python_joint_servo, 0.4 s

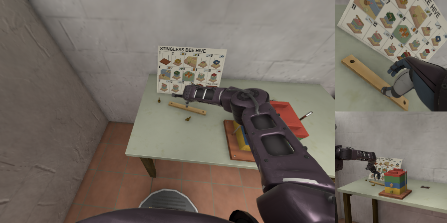R joints 79 12 -118 57 52 -48 89, 644 -74 57, 0 0 -100, 96 -26 0, 37, tips 13 15 104, 20 64 106, 6 64 105, -8 34 55, -18 33 50. Torso joints 751. Base. Camera 126 5 644, 60 5 -80, 8 -100 0
arm.servo_j([1.372, 0.211, -2.055, 0.997, 0.912, -0.843, 1.549])
arm.gripper.move(0.037)
arm.move_thumb(0.013, 0.015, 0.104)
arm.move_index(0.020, 0.064, 0.106)
arm.move_middle(0.006, 0.064, 0.105)
arm.move_ring(-0.008, 0.034, 0.055)
arm.move_little(-0.018, 0.033, 0.050)
torso.move(0.751)
base.move(0.000, 0.000, 0.000)

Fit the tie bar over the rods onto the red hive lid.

arm.servo_j([1.280, 0.157, -2.047, 0.845, 0.896, -0.773, 1.516])
arm.move_ring(-0.008, 0.034, 0.056)
arm.move_little(-0.018, 0.032, 0.050)
